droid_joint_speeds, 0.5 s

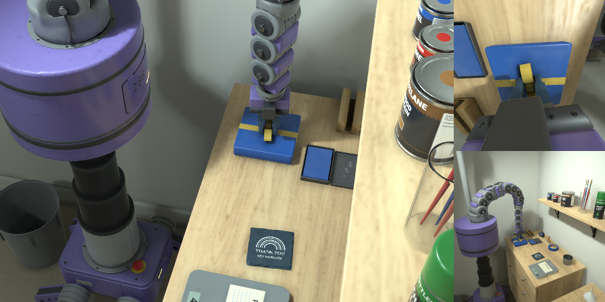R joints -23 25 4 26 38 -1 57, 435 142 50, 1 0 -100, -99 -16 -1, 25. Torso joints 369. Camera 604 -936 1212, -16 63 -76, 97 25 0

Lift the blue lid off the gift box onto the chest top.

[0.02, 0.00, -0.02, 0.00, 0.02, 0.01, 0.01, 1.00, 0.000]
